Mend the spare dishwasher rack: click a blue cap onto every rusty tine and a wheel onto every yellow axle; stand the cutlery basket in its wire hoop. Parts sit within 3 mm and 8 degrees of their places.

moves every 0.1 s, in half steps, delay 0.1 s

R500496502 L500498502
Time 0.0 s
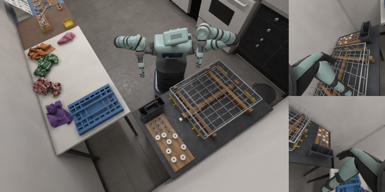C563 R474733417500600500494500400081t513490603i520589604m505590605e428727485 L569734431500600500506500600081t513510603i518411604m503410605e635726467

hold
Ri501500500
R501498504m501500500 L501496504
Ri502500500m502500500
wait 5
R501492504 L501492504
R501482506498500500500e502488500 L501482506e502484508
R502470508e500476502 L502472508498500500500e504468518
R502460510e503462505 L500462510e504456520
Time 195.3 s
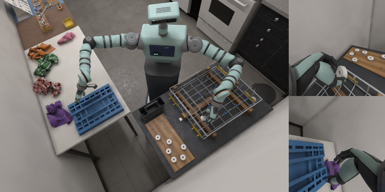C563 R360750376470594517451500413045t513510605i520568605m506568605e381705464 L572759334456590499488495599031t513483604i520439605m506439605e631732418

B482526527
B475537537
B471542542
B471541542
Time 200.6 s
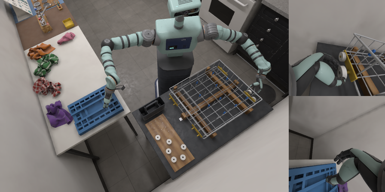C563 R410750365467594511468500405045t513510605i520568605m506568605e414705454 L678797397420548465446467578030t512482604i520439605m505440605e670756497

L487496494
L484496493t502490498i499507498m500504499
L487496494t501497500i500502500m500501500
L491496498t500501500i500499500m500499500
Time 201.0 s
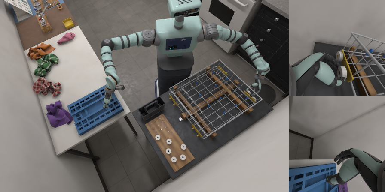C563 R410750365467594511468500405045t513510605i520568605m506568605e414705454 L675797396420548464446467577030t512482604i520439605m505440605e670756497

Li500499500m500498500
Lt500502500i500498500m500497500
Lt500502500i500498500m500497500
Lt500504500i499496500m500496500
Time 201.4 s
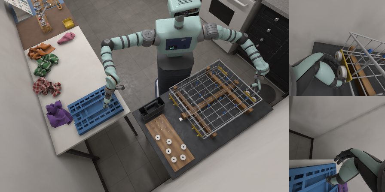C563 R410750365467594511468500405045t513510605i520568605m506568605e414705454 L675796395420548464446467578035t512484604i521437606m505438605e670756497

hold
L505496505
L515496511t501499500i500501500m500501500
L517498513500498502500t501493500i500507500m500506500
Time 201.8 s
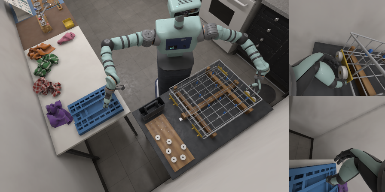C563 R410750365467594511468500405045t513510605i520568605m506568605e414705454 L676796396420548465446467578041t512487604i520433606m505434605e670756497

L513500512496496503500t500488500i500512500m500512500
L506502509493494505500t500491500i500510500m500509500
L501502504493492505500t500495499i500503499m500502499
L498502502491492506500t500501500i500503500m500502500
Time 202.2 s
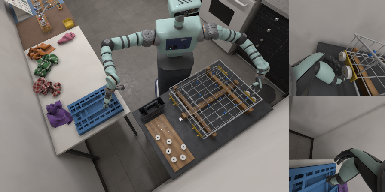C563 R410750365467594511468500405045t513510605i520568605m506568605e414705454 L678797398419544460445468577021t513478604i520444606m505444605e669758499

L498502502491492506500t500498500i500503500m500503500
L498502502491494508500
L496502503493494505500t500497500
L496500503496496503500t500495499i500504499m500502499
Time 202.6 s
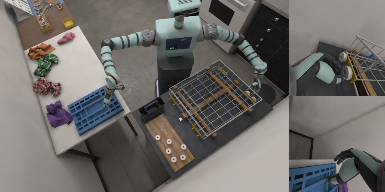C563 R410750365467594511468500405045t513510605i520568605m506568605e414705454 L678798397420537454442470576017t513476604i520447605m505447605e667762500

L496498501498498502500t501488497i499507498m500506498
L494498499t500499500i500501500m500501500
L491498498t501494498i499503499m500503499
L489496496t499505502i501496501m500497501
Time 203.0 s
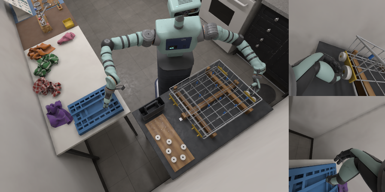C563 R410750365467594511468500405045t513510605i520568605m506568605e414705454 L677798397420536452441470575007t513470603i520451605m505450604e666764501

L486496493m500497501
L482496491t499506502i501496501
L478496490t500507502i501495501
L473498487t500508502
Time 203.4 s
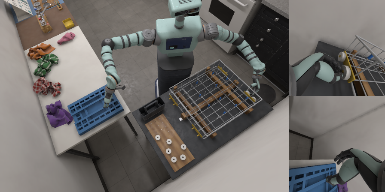C563 R411750365467594511468500405045t513510605i520568605m506568605e415705454 L676798397420536451441470575007t512469603i519450604m505447605e666763501

L471498487t501509502i501494502
L473498487t501510503i501494502
Lt501512503i501493502
Lt502513503
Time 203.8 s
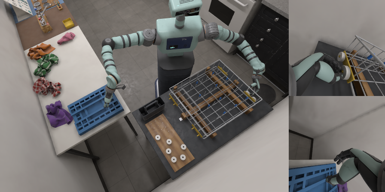C563 R411750365467594511468500405045t513510605i520568605m506568605e415705454 L676798396420536451441470575007t512469603i519450604m505447605e667763501

Lt502514503i502492503
Lt503515503
L471500485t503516504i503491503
L466500484t503517504i503490503
L493494497500500500500t504518503i503488503
Lt504520503i503488503
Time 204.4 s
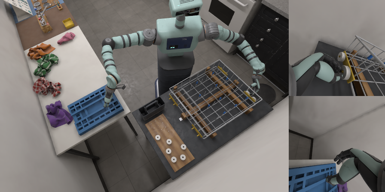C563 R411749366467594511468500405045t513510605i520568605m506568605e414705454 L676798397420535451441470575008t512469603i520450605m505447605e667763501

L489496494t504517502i501494501
Lt506515502i499504499
Li498507498
L488494500500500498500t507517501i498503498m500496500
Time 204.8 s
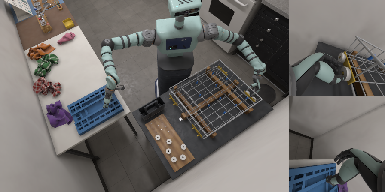C563 R410750365467594511468500405045t513510605i520568605m506568605e414705454 L677798396420536451441470575019t511476605i521442607m505447605e666763501

L499482506499502496500t507523500i499495499m500491500
L510464510499504494500t507530498i500487500m500486500
L503430505497510486500t500510499m500488500
L489402496496516478500t496496499
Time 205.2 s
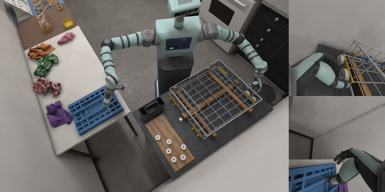C563 R409751365468594511468500405045t513510605i520568605m506568605e414705455 L677790397421540454442474577053t517501604i520435606m505435605e668759502

L482394489495518476500t496489500
L474394483493520477500t497491500
L458398476493520477500
L443408469495520476500
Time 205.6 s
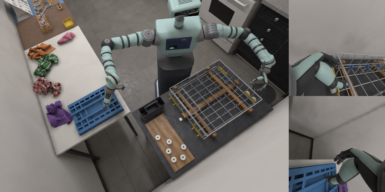C563 R410750365467594511468500405045t513510605i520568605m506568605e414705454 L673770394423551462449486585046t513491604i520432605m505432605e673748502

L429428459495520476500
L417450453494520479500
L410472449494520479500
L407486445493518477500
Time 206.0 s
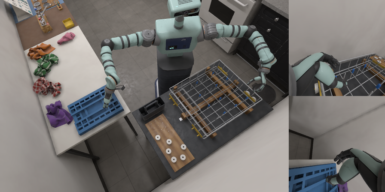C563 R410750365467594511468500405045t513510605i520568605m506568605e414705454 L657758385428563472461496592045t513490605i520432605m505432605e676736494

L406492445493518477500
L404496448495518476500
L406500447495520476500
L406500445493520477500
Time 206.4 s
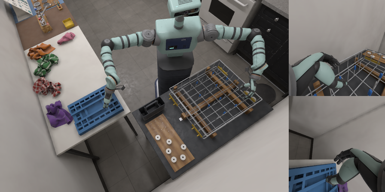C563 R410750365467594511468500405045t513510605i520568605m506568605e414705455 L636757373437575479475506597045t513489605i520432605m505432605e676730479

L404504446493518477500
L406506449493518477500
L422504458493520477500
L445502470496518478500
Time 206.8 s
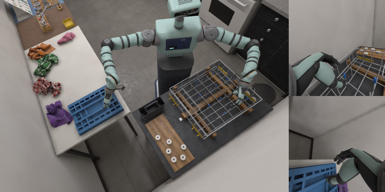C563 R410750365467594511468500405045t513510605i520568605m506568605e414705455 L617759361449584484491513599045t513489605i520432605m505432605e670737460

L471500487497510486500
hold
hold
hold
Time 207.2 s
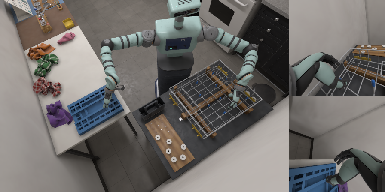C563 R410750365468594511468500405045t513510605i520568605m506568605e414705455 L612759358455588486498515599045t513489605i520432605m505432605e666738452

hold
L500498500
L500498500
L502500502
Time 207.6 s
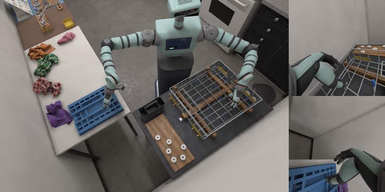C563 R410750365467594511468500405045t513510605i520568605m506568605e414705455 L612760358455588486498515599045t513489605i520432605m505432605e666739452

hold
hold
L500496502
hold
B502497500
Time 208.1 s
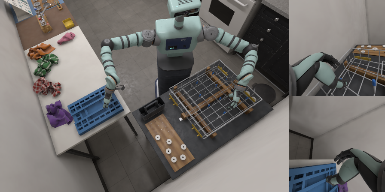C563 R410750365467594511468500405045t513510605i520568605m506568605e414705455 L612760358455588486498515599045t513489605i520432605m505432605e666739452

B507487500
B514475500
B520463500
B524455499
